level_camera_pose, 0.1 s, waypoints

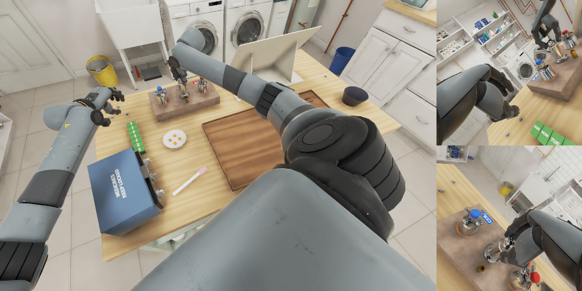R -166 493 677, 0 100 -1, -61 0 79, 31, tips 16 22 123, 26 70 125, 6 70 124, -13 41 60. L -389 486 510, 4 88 46, -8 47 -88, 32, tips 17 -23 124, 26 -71 125, 6 -71 124, -15 -71 121. Base. Head -40 57. Camera 634, 0 83 55, 100 0 0
R458623419500600499439500579031t500500500i500500500m500500500r500500500 L403621378504588546492547412032t500500500i500500500m500500500r500500500 B500500500 E500500

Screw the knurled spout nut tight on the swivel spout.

R458623419499600499421500562032m500501500r500499504 L403622378504588547492547412032 E502498
